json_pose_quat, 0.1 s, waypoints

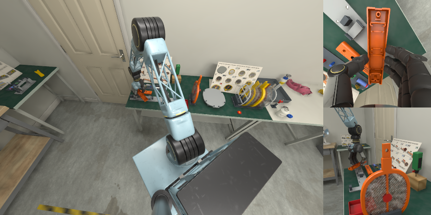R 752 -69 85, 0 0 -100, -9 100 0, 38, tips 0 -34 176, 30 28 177, 0 28 178, -30 28 178. Camera 0 164 912, 47 -32 -82, -55 -83 0
{"arm": {"position": [0.752, -0.069, 0.085], "rotation": [0.003, -0.044, 0.999, 0.002], "gripper": 0.038, "thumb": [0.000, -0.034, 0.176], "index": [0.030, 0.028, 0.177], "middle": [0.000, 0.028, 0.178], "ring": [-0.030, 0.028, 0.178]}}

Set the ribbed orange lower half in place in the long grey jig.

{"arm": {"position": [0.749, -0.072, 0.083], "rotation": [0.003, 0.178, 0.984, 0.002], "gripper": 0.024, "thumb": [0.000, -0.013, 0.170], "index": [0.030, 0.015, 0.173], "middle": [0.000, 0.017, 0.175], "ring": [-0.030, 0.018, 0.175]}}
